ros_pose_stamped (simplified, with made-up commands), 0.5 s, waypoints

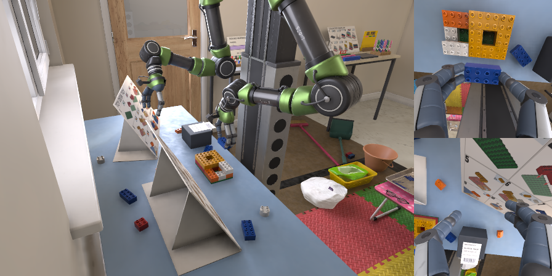R 342 -168 206, 21 -1 -98, 27 -96 6, 78, tips 0 -48 146, 12 47 147, -12 47 147. L 115 71 119, 1 1 -100, 0 -100 -1, 58, tips 0 36 145, 12 -39 146, -12 -39 147. Base. Camera 603 941 660, -38 -80 -47, -91 42 1
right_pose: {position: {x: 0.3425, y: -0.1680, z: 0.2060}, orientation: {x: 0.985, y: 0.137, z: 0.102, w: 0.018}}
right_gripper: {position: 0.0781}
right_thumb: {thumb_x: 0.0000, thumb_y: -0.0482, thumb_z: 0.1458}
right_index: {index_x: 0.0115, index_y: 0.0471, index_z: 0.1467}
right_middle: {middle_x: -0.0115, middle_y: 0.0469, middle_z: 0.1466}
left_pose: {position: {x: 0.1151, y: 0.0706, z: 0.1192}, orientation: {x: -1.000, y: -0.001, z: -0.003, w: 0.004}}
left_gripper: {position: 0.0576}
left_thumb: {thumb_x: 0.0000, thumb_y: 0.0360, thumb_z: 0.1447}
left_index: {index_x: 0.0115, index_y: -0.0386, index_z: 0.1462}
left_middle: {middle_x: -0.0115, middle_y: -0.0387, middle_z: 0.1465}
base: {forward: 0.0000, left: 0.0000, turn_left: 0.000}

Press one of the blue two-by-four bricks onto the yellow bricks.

right_pose: {position: {x: 0.3395, y: -0.1688, z: 0.2069}, orientation: {x: 0.985, y: 0.137, z: 0.103, w: 0.018}}
right_gripper: {position: 0.0783}
right_thumb: {thumb_x: 0.0000, thumb_y: -0.0485, thumb_z: 0.1458}
right_index: {index_x: 0.0115, index_y: 0.0474, index_z: 0.1465}
right_middle: {middle_x: -0.0115, middle_y: 0.0470, middle_z: 0.1466}
left_pose: {position: {x: 0.1131, y: 0.0701, z: 0.1196}, orientation: {x: -1.000, y: -0.001, z: -0.004, w: 0.005}}
left_gripper: {position: 0.0426}
left_thumb: {thumb_x: 0.0000, thumb_y: 0.0126, thumb_z: 0.1390}
left_index: {index_x: 0.0115, index_y: -0.0186, index_z: 0.1430}
left_middle: {middle_x: -0.0115, middle_y: -0.0198, middle_z: 0.1435}
base: {forward: 0.0315, left: 0.0077, turn_left: 0.000}
